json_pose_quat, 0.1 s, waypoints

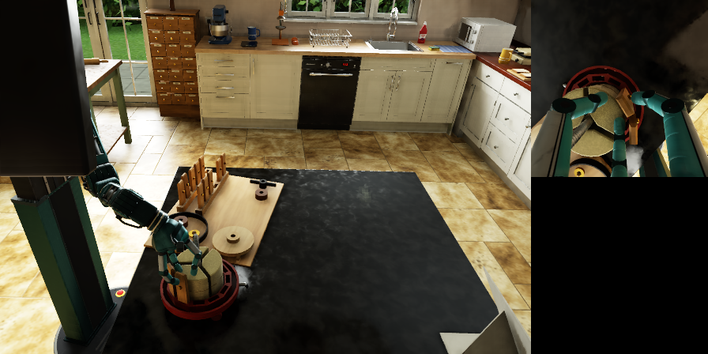R 591 -323 168, 28 -13 -95, -92 -31 -24, 43, tips 0 -29 153, 25 15 152, -27 16 153. Base. Camera 977 -1010 952, -19 83 -53, 97 24 2
{"arm": {"position": [0.591, -0.323, 0.168], "rotation": [0.034, -0.794, 0.587, -0.154], "gripper": 0.043, "thumb": [0.000, -0.029, 0.153], "index": [0.025, 0.015, 0.152], "middle": [-0.027, 0.016, 0.153]}, "base": [0.000, 0.000, 0.000]}

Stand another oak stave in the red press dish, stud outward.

{"arm": {"position": [0.589, -0.323, 0.188], "rotation": [0.035, -0.797, 0.583, -0.155], "gripper": 0.044, "index": [0.026, 0.015, 0.152], "middle": [-0.027, 0.016, 0.154]}}
